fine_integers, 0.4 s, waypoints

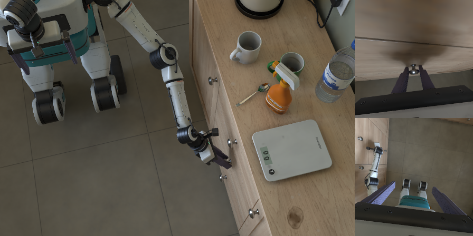R 370 48 721, 0 0 -100, 0 -100 0, 128. L 598 558 89, 30 55 -78, 93 0 36, 34. Camera 1105 272 1882, -38 7 -92, 24 97 -2
36973,4790,72134,-31407,-10,-6,12800,59792,55787,8881,-18830,-21133,-9746,3396

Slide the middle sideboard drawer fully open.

36957,4787,72169,-31405,-9,-11,12800,59671,41607,8806,-18819,-21132,-9756,2364
